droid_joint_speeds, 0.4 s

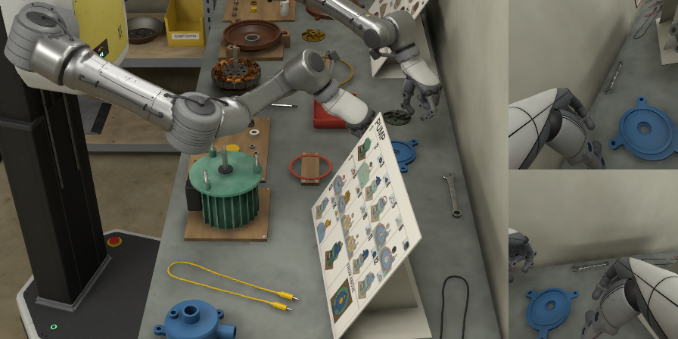R joints 69 18 -77 81 28 -72 119, 747 101 104, 16 37 -92, 91 -41 -1, 10, tips 17 32 122, 18 69 123, 7 47 81, -11 43 71. L joints 68 41 -71 56 88 -42 -1, 846 264 70, -4 -6 -100, -89 45 1, 10, tips 17 -32 122, 18 -70 124, 7 -47 80, -11 -44 71. Torso joints 723. Base. Camera 1088 -1570 1246, -29 75 -59, 94 33 -4

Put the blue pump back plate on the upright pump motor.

[-0.07, -0.32, -0.04, -0.67, -0.09, 0.34, 0.01, 0.91, 0.000, 0.000, 0.000, 0.000, 0.000, 0.000, 0.000, 0.000, 0.000, 0.000, 0.000, 0.000, -0.06, -0.10, 0.01, -0.09, -0.03, 0.07, -0.03, 0.91, 0.000, 0.000, 0.000, 0.000, 0.000, 0.000, 0.000, 0.000, 0.000, 0.000, 0.000, 0.000, 0.000, 0.000, 0.000, 0.000]
